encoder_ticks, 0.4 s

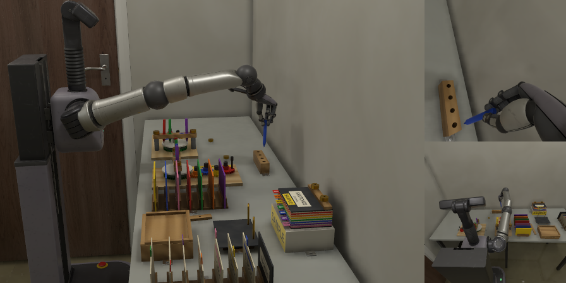R joints 114 19 54 28 141 64 152, 694 -172 182, 0 0 -100, 87 49 0, 3, tips 13 32 104, 20 47 106, 5 47 106, -8 34 48. Torso joints 600. Base. Camera 302 -1838 655, 12 95 -30, 99 -13 -1
3339,2261,2658,2365,3654,2777,3776,3,13,32,104,20,47,106,5,47,106,-8,34,48,600,0,0,2048

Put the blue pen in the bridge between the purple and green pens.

3339,2252,2660,2343,3656,2792,3771,0,14,41,101,19,42,104,5,42,103,-9,36,47,600,0,0,2048
